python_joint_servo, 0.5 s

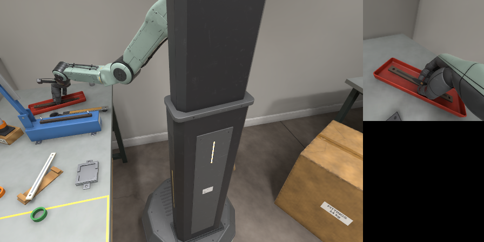R joints -52 33 53 -18 -50 56, 551 571 826, -5 29 -96, 99 16 0, 14, tips 19 40 149, 31 72 150, 8 72 150, -13 52 68. Torso joints 704. Base. Camera -605 271 1508, 72 -27 -65, -35 -94 0
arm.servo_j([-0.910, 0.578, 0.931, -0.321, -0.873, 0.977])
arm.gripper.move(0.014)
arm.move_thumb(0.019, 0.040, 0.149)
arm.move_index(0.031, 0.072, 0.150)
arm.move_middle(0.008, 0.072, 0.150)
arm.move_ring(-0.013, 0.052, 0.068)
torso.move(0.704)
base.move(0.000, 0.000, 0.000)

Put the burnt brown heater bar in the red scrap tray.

arm.servo_j([-0.898, 0.556, 0.972, -0.284, -0.861, 0.964])
arm.gripper.move(0.019)
arm.move_thumb(0.020, 0.035, 0.149)
arm.move_index(0.031, 0.077, 0.150)
arm.move_middle(0.008, 0.077, 0.150)
